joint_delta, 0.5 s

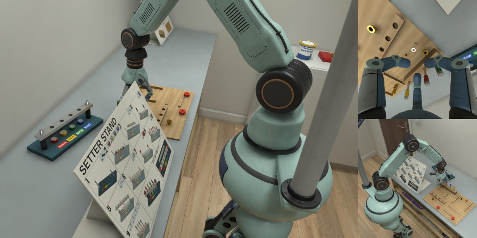R joints 23 38 102 3 36 -36, 460 -200 105, 0 0 -100, 98 17 0, 32, tips 0 -24 132, 21 12 133, -21 12 133. Torso joints 317. Base. Camera 172 728 688, 10 -83 -56, -98 -18 10

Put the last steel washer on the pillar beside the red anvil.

R511566502506437516501t500500500i500500500m499501500 B500500500
